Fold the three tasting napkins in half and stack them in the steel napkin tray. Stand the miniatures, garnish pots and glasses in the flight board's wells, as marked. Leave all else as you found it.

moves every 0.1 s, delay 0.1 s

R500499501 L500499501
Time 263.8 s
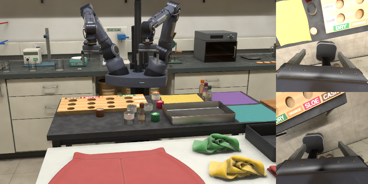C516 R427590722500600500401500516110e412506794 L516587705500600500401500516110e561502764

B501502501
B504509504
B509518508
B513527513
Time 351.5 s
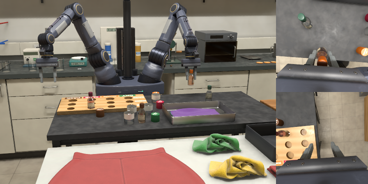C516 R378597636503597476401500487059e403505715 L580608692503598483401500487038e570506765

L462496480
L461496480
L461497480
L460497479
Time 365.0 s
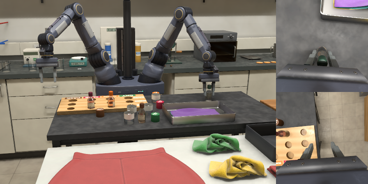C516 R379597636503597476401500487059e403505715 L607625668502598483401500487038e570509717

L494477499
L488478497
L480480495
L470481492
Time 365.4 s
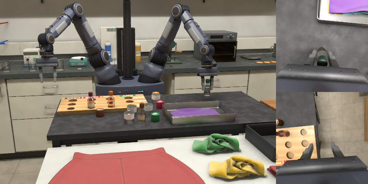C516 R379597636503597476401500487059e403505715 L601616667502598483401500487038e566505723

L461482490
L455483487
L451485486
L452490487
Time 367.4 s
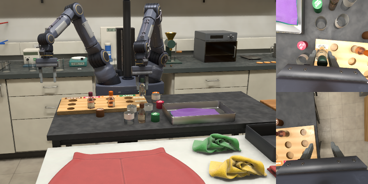C516 R378597636503597476401500487059e403505715 L502611639503599483401500487038e520506709

L474510493
L483511495
L489512497e486509493
L492513499
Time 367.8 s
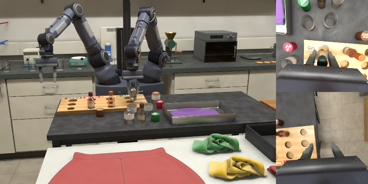C516 R378597636503597476401500487059e404505715 L493616636502599483401500487038e513511705

L493512499
L496509500
L498506500
L499503501
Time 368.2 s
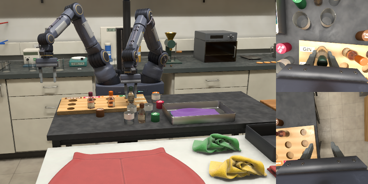C516 R378597636503597476401500487059e404505715 L491621636502598483401500487038e510513703

hold
hold
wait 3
L502498501
hold
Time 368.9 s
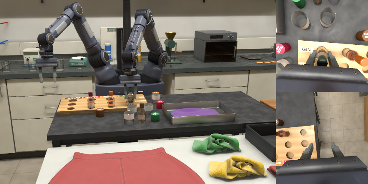C516 R378597636503597476401500487059e404505715 L490621636502598483401500487038e510513703

hold
hold
L501500501
L501501501
L501503501
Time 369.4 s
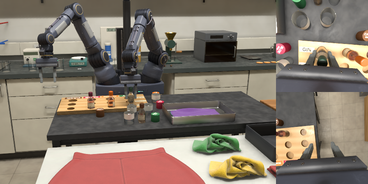C516 R378597636503597476401500487059e404505715 L491621636502598483401500487038e510513703

L501504501
L501505501
L500505501
L500505501
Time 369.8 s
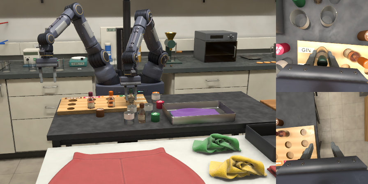C516 R378597636503597476401500487059e404505715 L491624636502598483401500487038e509514701

L501505502
L501503502
L501502501
hold
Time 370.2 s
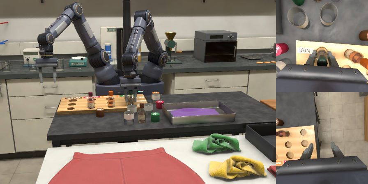C516 R378597636503597476401500487059e404505715 L491626636502598483401500487038e509515701

hold
L501500501500500500521
hold
hold
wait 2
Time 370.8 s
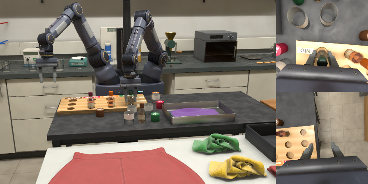C516 R378597636503597476401500487059e404505715 L491626636502599483401500487044e509515700

hold
hold
hold
R505499500500501500500 L500491504
R510499498500502500497 L500483508
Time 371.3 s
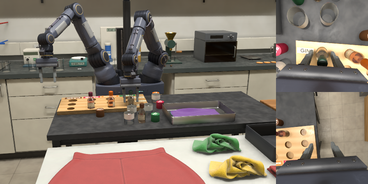C516 R379597636503597476401500488059e404505715 L491625636502599483401500487059e509514701

R515498495500502500500 L500478511
R519498494500503500500 L499475512
R522499493500504500500 L499475512
R525499492500504500500 L500476511
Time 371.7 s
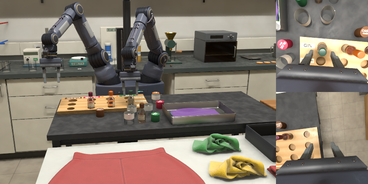C516 R385597633503597476400500491057e404505715 L490616640502598483401500487059e511510707

R529499491500505500500 L506478510
R531499489500505500500 L512481509
R536499488500506500500 L521482509
R540500487500507500500 L528483510
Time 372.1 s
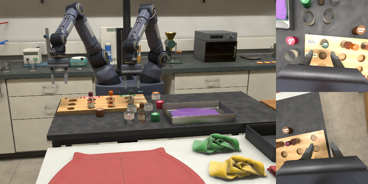C516 R399597628501597476400501500056e406505712 L495606644502598483401500487059e518504715

R542500486499507500500 L532486511
R542500486499506500500 L533491511
R542500485500507500500 L532495511
R543500485500507500500 L530497510
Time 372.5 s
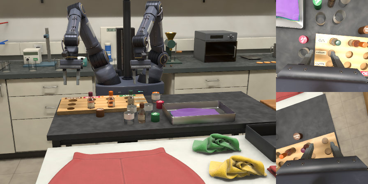C516 R417597621498597476401500510056e410505705 L508602648502598483401500487059e528501720

R546500484500508500500 L531498511
R548500483500508500500 L532498512
R549501483500508500500 L532498512
R551502482499509500500 L532498511
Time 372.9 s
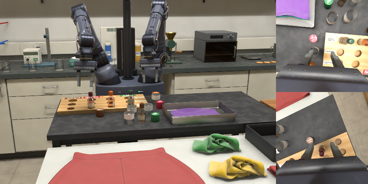C516 R437598614495597477402500522056e418507695 L521602653502598483401500487059e537499725

R552502481499509500500 L533499511
R553502481500509500500 L534499512
R552503481500509500500 L534499512
R551503481499509500500 L534499512
